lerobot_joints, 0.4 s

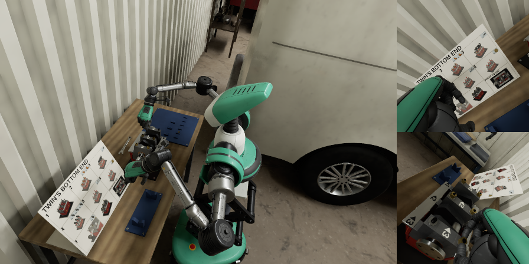R joints 109 47 -99 89 127 -66 -57, 517 -116 175, 1 -1 -100, -4 100 -1, 2, tips 18 34 106, 19 58 108, 6 43 71, -10 40 62, -21 39 57. L joints 104 101 -66 134 90 -81 33, 381 340 282, -1 1 -100, -100 1 1, 22, tips 15 -21 124, 15 -72 125, 6 -43 74, -10 -40 66, -21 -39 60. Torso joints 230. Base. Camera 96 935 1112, 9 -77 -63, -96 -23 14
{"right_j1.pos": 109.0, "right_j2.pos": 46.7, "right_j3.pos": -99.4, "right_j4.pos": 88.9, "right_j5.pos": 127.3, "right_j6.pos": -66.5, "right_j7.pos": -57.4, "right_grip.pos": 2, "right_thumb_x.pos": 18.0, "right_thumb_y.pos": 33.9, "right_thumb_z.pos": 106.0, "right_index_x.pos": 18.7, "right_index_y.pos": 57.5, "right_index_z.pos": 107.6, "right_middle_x.pos": 6.2, "right_middle_y.pos": 43.4, "right_middle_z.pos": 70.7, "right_ring_x.pos": -9.6, "right_ring_y.pos": 40.1, "right_ring_z.pos": 62.5, "right_little_x.pos": -20.9, "right_little_y.pos": 39.3, "right_little_z.pos": 56.7, "left_j1.pos": 104.0, "left_j2.pos": 101.1, "left_j3.pos": -66.1, "left_j4.pos": 134.1, "left_j5.pos": 89.7, "left_j6.pos": -81.4, "left_j7.pos": 33.5, "left_grip.pos": 23, "left_thumb_x.pos": 15.4, "left_thumb_y.pos": -20.7, "left_thumb_z.pos": 123.8, "left_index_x.pos": 15.3, "left_index_y.pos": -72.5, "left_index_z.pos": 125.2, "left_middle_x.pos": 6.2, "left_middle_y.pos": -43.4, "left_middle_z.pos": 74.1, "left_ring_x.pos": -10.0, "left_ring_y.pos": -39.8, "left_ring_z.pos": 66.0, "left_little_x.pos": -21.3, "left_little_y.pos": -38.8, "left_little_z.pos": 59.8, "t1.pos": 230.2, "forward.pos": 0.0, "left.pos": 0.0, "turn_left.pos": 0.0}

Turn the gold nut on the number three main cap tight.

{"right_j1.pos": 124.3, "right_j2.pos": 53.8, "right_j3.pos": -115.7, "right_j4.pos": 109.5, "right_j5.pos": 99.4, "right_j6.pos": -44.4, "right_j7.pos": 4.8, "right_grip.pos": 0, "right_thumb_x.pos": 19.8, "right_thumb_y.pos": 50.5, "right_thumb_z.pos": 96.9, "right_index_x.pos": 21.5, "right_index_y.pos": 41.3, "right_index_z.pos": 98.4, "right_middle_x.pos": 6.2, "right_middle_y.pos": 43.4, "right_middle_z.pos": 66.7, "right_ring_x.pos": -9.5, "right_ring_y.pos": 40.1, "right_ring_z.pos": 58.5, "right_little_x.pos": -20.0, "right_little_y.pos": 40.4, "right_little_z.pos": 53.9, "left_j1.pos": 103.9, "left_j2.pos": 101.1, "left_j3.pos": -66.3, "left_j4.pos": 134.2, "left_j5.pos": 89.5, "left_j6.pos": -81.2, "left_j7.pos": 33.5, "left_grip.pos": 23, "left_thumb_x.pos": 15.5, "left_thumb_y.pos": -20.7, "left_thumb_z.pos": 123.8, "left_index_x.pos": 15.2, "left_index_y.pos": -72.9, "left_index_z.pos": 125.1, "left_middle_x.pos": 6.0, "left_middle_y.pos": -43.6, "left_middle_z.pos": 73.4, "left_ring_x.pos": -10.0, "left_ring_y.pos": -39.7, "left_ring_z.pos": 66.0, "left_little_x.pos": -21.0, "left_little_y.pos": -38.8, "left_little_z.pos": 59.9, "t1.pos": 231.5, "forward.pos": -0.1, "left.pos": 0.0, "turn_left.pos": 0.0}
